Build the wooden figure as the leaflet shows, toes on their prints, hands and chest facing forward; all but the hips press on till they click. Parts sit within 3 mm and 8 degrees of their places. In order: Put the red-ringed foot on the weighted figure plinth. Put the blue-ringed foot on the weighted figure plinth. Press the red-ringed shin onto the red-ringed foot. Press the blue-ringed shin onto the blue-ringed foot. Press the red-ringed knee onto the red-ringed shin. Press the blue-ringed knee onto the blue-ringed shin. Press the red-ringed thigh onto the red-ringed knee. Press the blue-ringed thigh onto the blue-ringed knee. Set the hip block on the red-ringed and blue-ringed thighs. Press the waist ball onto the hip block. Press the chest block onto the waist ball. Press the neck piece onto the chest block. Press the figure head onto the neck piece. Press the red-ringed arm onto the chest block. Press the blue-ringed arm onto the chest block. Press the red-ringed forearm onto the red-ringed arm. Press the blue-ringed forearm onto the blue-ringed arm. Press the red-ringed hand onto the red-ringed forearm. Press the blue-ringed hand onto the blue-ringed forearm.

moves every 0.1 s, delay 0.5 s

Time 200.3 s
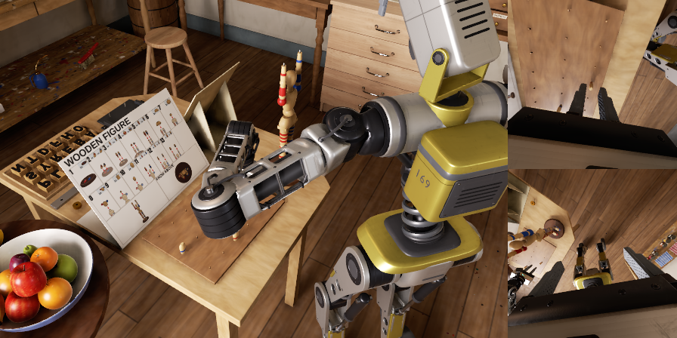C544 R598615519500600500596500527110e661575486 L492719441500600500582500442023e486645371

L500503499500500500500
hold
hold
hold
L500509501
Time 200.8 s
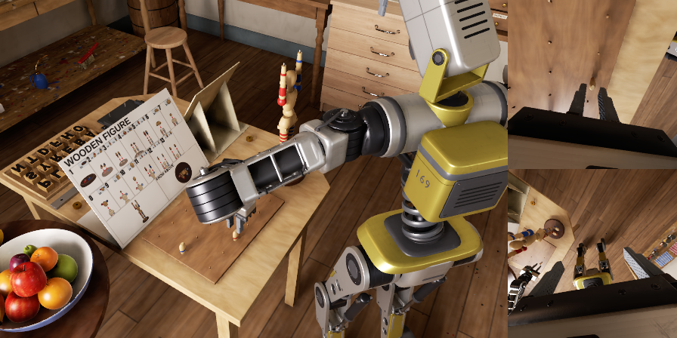C544 R598615519500600500596500527110e661575486 L488736432500600500581500442023e483638375

L501518501e488499520
L501520500500499500500e486497523
L501516500e490498519
L500509500
hold
hold
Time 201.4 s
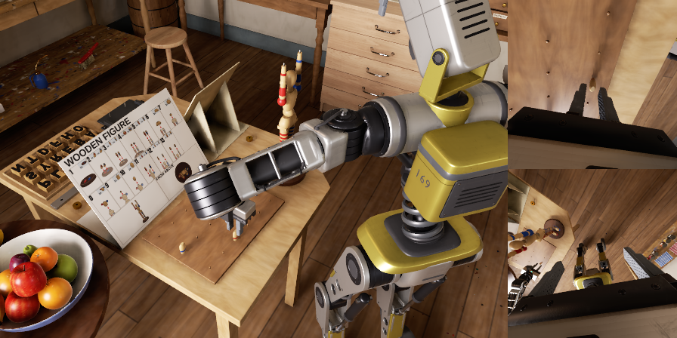C544 R598615519500600500596500527110e661575486 L488739432500600500581500442023e480637379

hold
hold
L500500500500500500477
hold
hold
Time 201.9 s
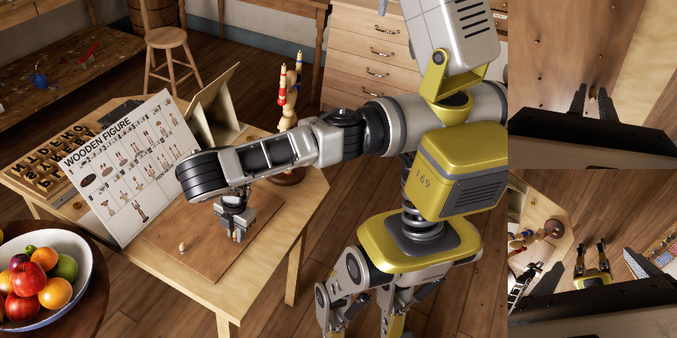C544 R598615519500600500596500527110e661574486 L488744432500600500582500442023e478637384

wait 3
L500490500
Re500501500 L501479501e506491488
L503472506
L505468511
L507461517
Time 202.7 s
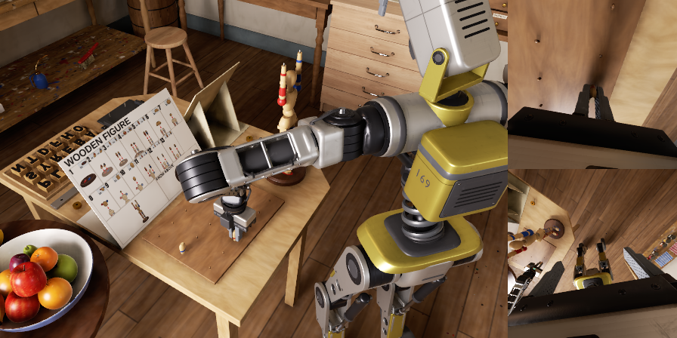C544 R598615519500600500596500527110e661574486 L488744432500600500582500442011e478637384

L509455519500499500500
L510453520
L509453521e500506499
L509452522500499499500
L510452522
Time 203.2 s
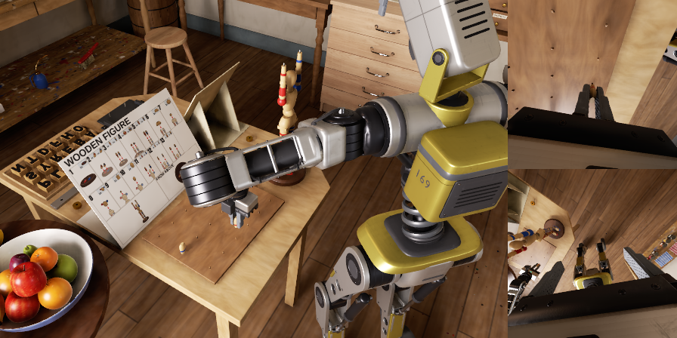C544 R598615519500600500596500527110e661575486 L490728437500600500582500442011e481633378

L511453522499499500500
L511454523
L511454525500499500500
L512455526
L514456527
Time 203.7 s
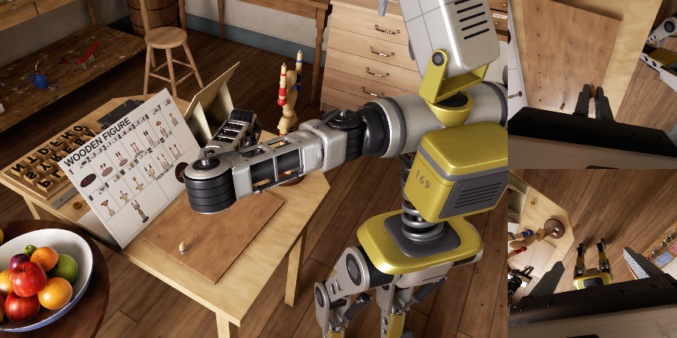C544 R598615519500600500596500527110e661575486 L495702448500600501583500444011e481635378

L514457528500499499500
L515457529e493489549
L516458530500499500500e497483551
L517460532
L517461532500499500500
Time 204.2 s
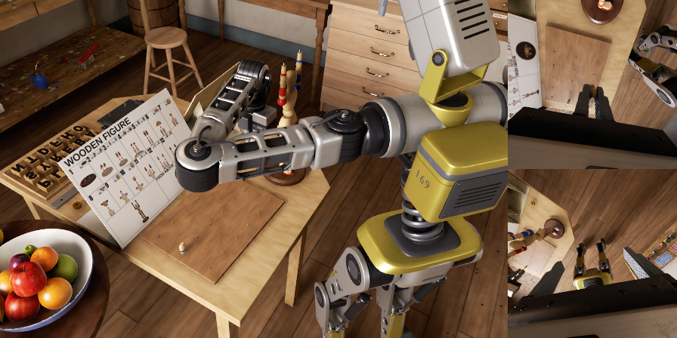C544 R598615519500600500596500527110e661575486 L502674463500600500583500445011e473636397

L518462533e510475547
L519463533500499500500e514467540
L519464533e518462533
L518467532e520462527
L515474527501499500500e519468519
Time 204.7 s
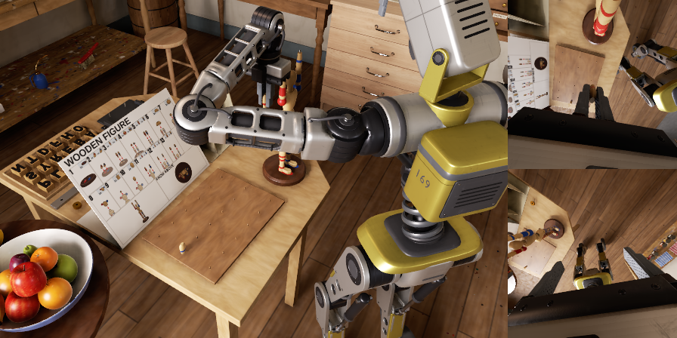C544 R598615519500600500596500527110e661575486 L510654478500600500584500446011e472627424

L511482519e515476512
L505490509
hold
hold
hold
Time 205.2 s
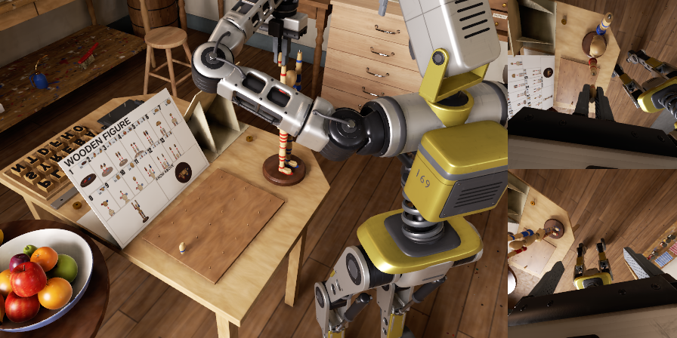C544 R598615519500600500596500527110e661575486 L520635495500600500585500448011e481609441

hold
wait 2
L500509502500501500500e500499498
L499517503e499499495
L499517501500501500500e498501496
L500513500
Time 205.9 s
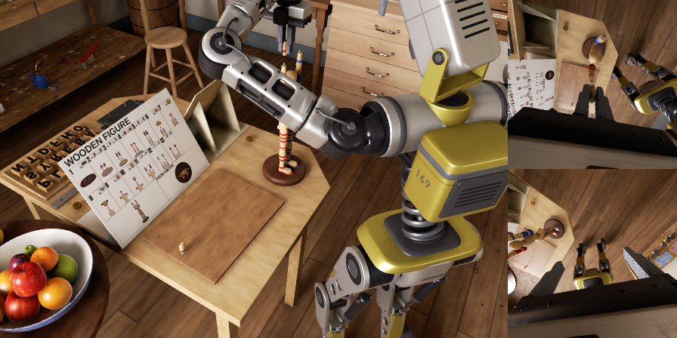C544 R598615519500600500596500527110e661575486 L521633498500600500585500448011e483606442

L500508500
hold
hold
hold
hold
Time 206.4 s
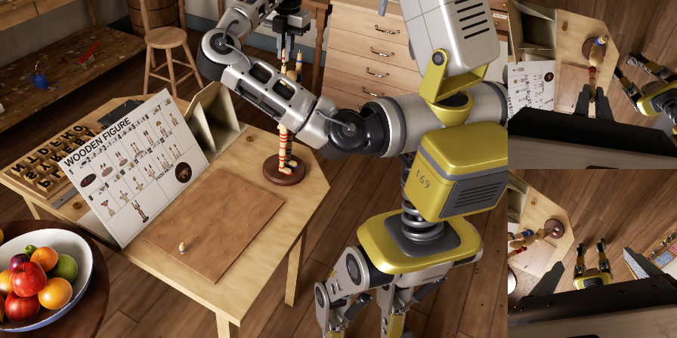C544 R598615519500600500596500527110e661575486 L521640498500600500584500446011e483606441

L500504500
L500508500
L500510500
L500512500
L499512501
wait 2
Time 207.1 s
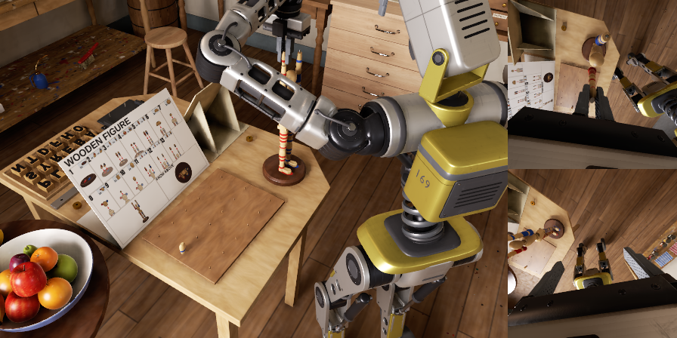C544 R598615519500600500596500527110e661575486 L521641498500600500585500447011e482607441

hold
L499507501
L499504501
L500501501
L500498501
hold
L500498500
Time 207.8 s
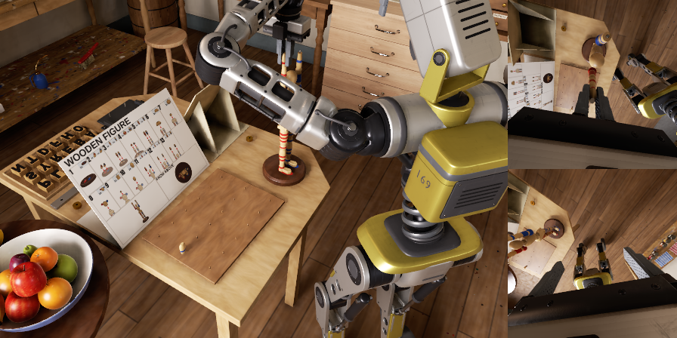C544 R599615519500600500596500527110e661575486 L521642498500600501585500447012e482607441

hold
hold
hold
L500501500
L500502500500500500511
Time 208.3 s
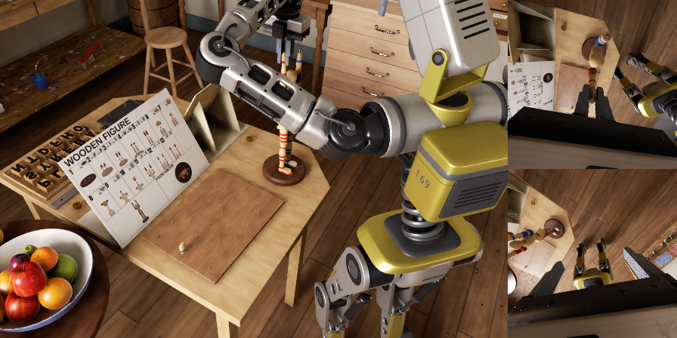C544 R598615519500600500596500527110e661575486 L521641498500600500585500447012e482607441

hold
L500501500
hold
hold
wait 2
L500489500
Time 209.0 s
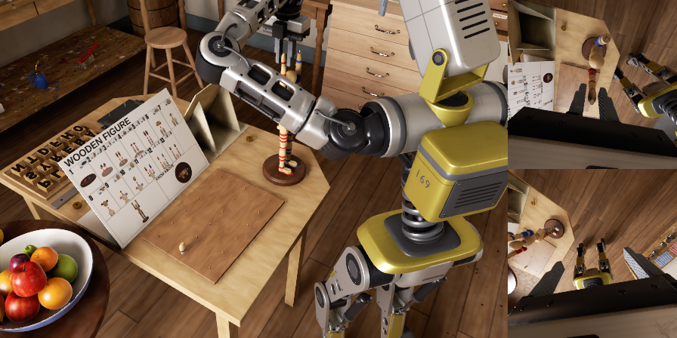C544 R598615519500600500596500527110e661575486 L521642498500600500584500447023e482607441

L500477499
L500471499e509481497
L498473498e510476492
L491488490e501487485
L484507482e490504479
L478523477
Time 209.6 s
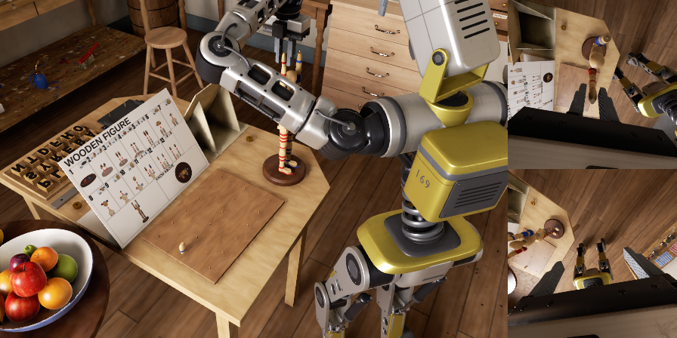C544 R598615519500600500596500527110e661575486 L521638498500600500585500447023e483606441

L475532474
L474536472
L475537472
L475537472499501500500
L475536473
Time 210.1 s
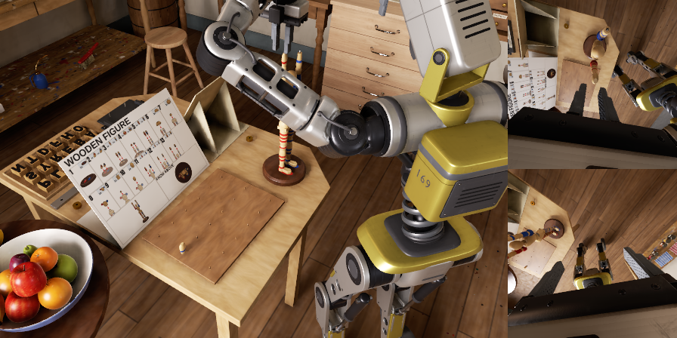C544 R598615519500600500596500527110e661575486 L516633493500600500584500446023e481603432

L475536473
L475537472
L475537472
L475536473
L475536473
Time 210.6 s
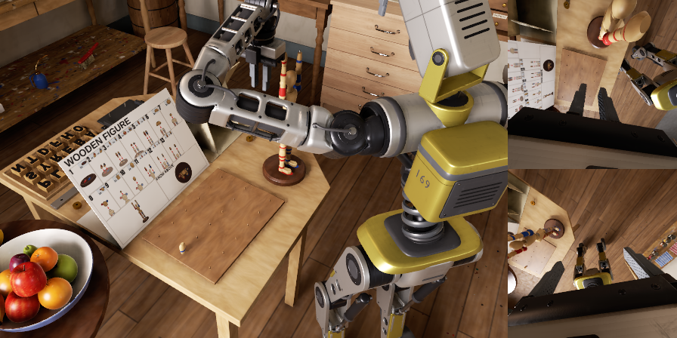C544 R598615519500600500596500527110e661575486 L502653477501600500584500446023e472622413

L475537472
L476537472
L476536473500501501500
L475536473
L474536473
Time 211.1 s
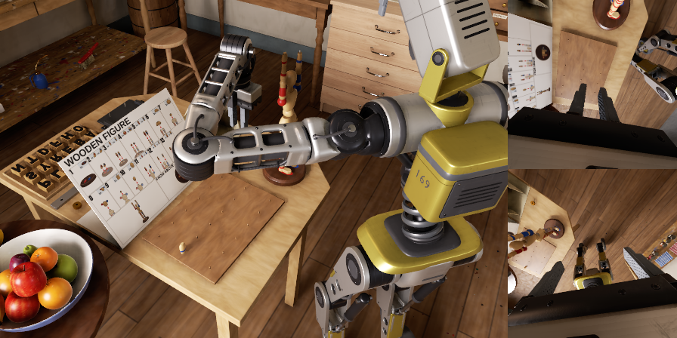C544 R598615519500600500596500527110e661575486 L488673462501600500584499446023e475641392

L475536473
L475536473e517510480
L475537472e516509483
L475537473e513506486
L475537473e510505490
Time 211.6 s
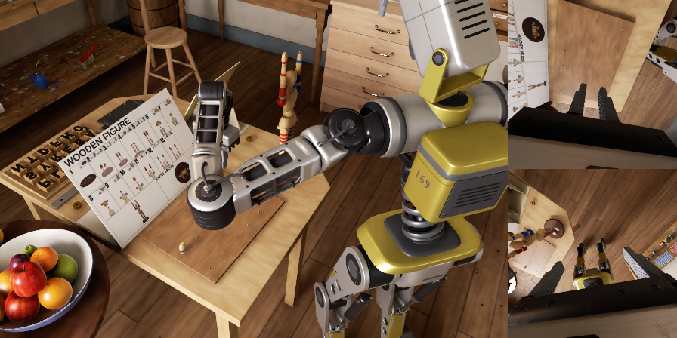C544 R598615519500600500596500527110e661575486 L475694447500600500583500445023e484651375

L476537473e508505493
L478538475e505504496
L481537479e502505500
L487532487e500505502
L494525494e498504504
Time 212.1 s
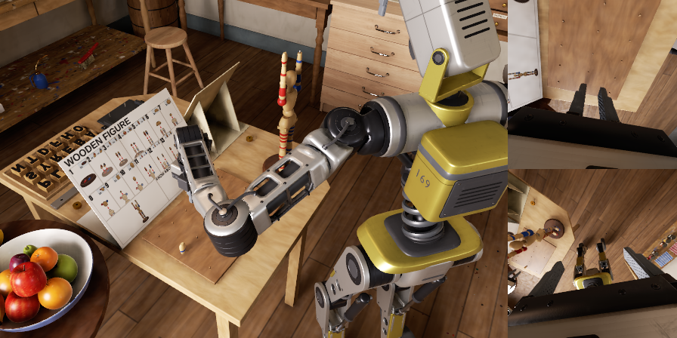C544 R598615519500600500596500527110e661575486 L459717430500600500583499445023e492655366

L499513499500501500500e499503502
hold
L500500500
hold
hold
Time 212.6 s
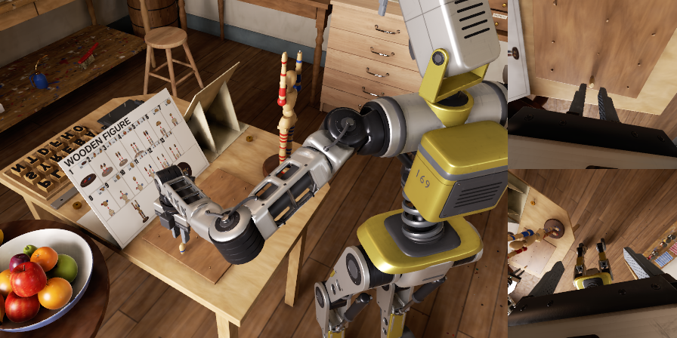C544 R598615519500600500596500527110e661575486 L451735421500600500583499445023e493657367

hold
L501509501500501500500
L502518501
L501519501500501500500
L500515501
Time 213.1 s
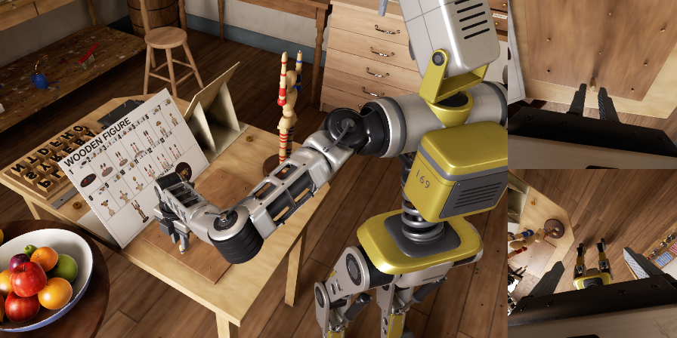C544 R598615519500600500596500527110e661575486 L451736421500600500583499444023e493657367

L500509500e502506501
Le503504499
hold
hold
hold
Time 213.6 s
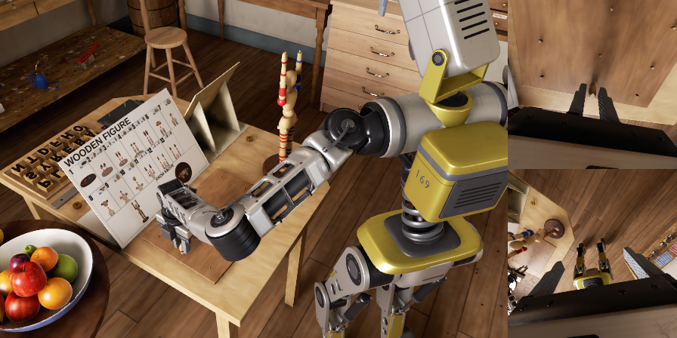C544 R598615519500600500596500527110e661575486 L452744421500600500582499443023e491658369

L500500500500500500477
hold
hold
hold
hold
hold
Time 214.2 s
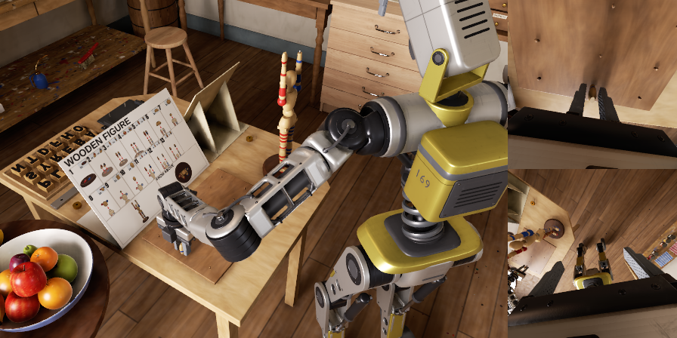C544 R598615519500600500596500527110e661575486 L452744421500600500582500443021e491659369

L500488500
L501475501
L506465509e503492493
L512460518e500494497
L516459525500499500500e496494502
L518460530e492494507
L520461532e488494513
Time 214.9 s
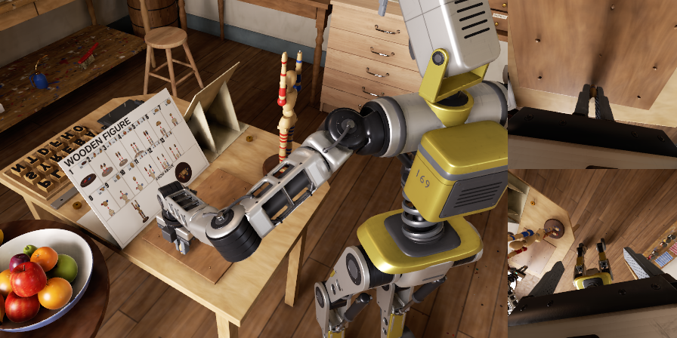C544 R598615519500600500596500527110e661575486 L451741421500600500582500443011e492657368

L520462532e486494516
L520462532500499500500e485494518
L520461532
L521461533500499499500
L521462533
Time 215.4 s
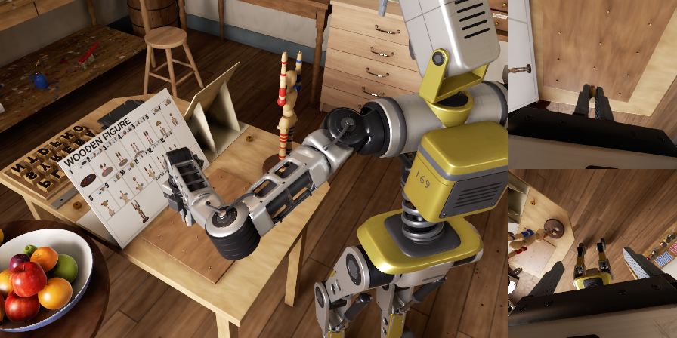C544 R598615519500600500596500527110e661575486 L460717435500600500583500444011e489654369

L520463532
L520462532500499500500
L520462532
L520462532
L520462533
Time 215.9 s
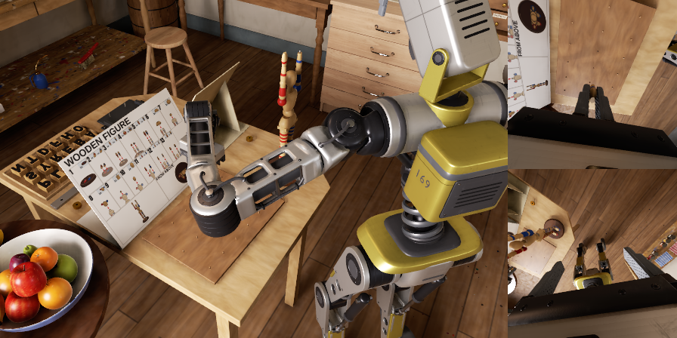C544 R598615519500600500596500527110e661575486 L470698451500600500583500445011e480648382

L520462532500499500500
L520462532e498468537
L521462532
L522462532501499500500
L523463532
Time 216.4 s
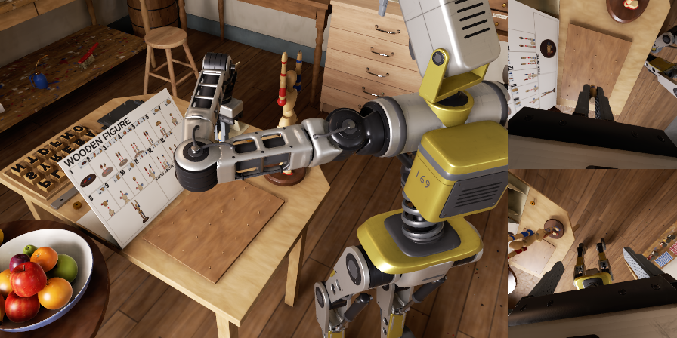C544 R598615519500600500596500527110e661575486 L481676469500600500584500446011e472634401

L524464532
L526466532500499499500
L529468532e520471535
L531470531
L536475530
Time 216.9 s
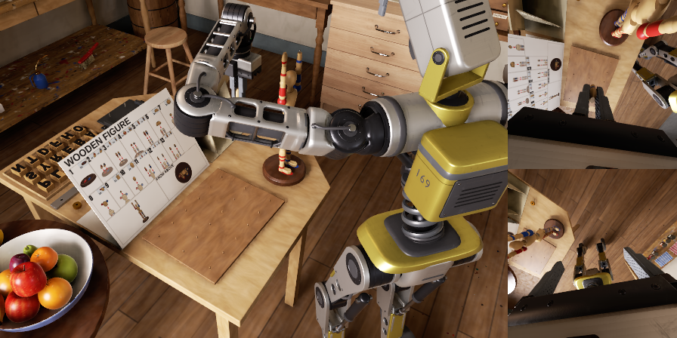C544 R598615519500600500596500527110e661574486 L493655487499600500585500447011e474617422

L541481528500499500500
L544488525
L545494521
L538499516e522490520
L526502511501499500500
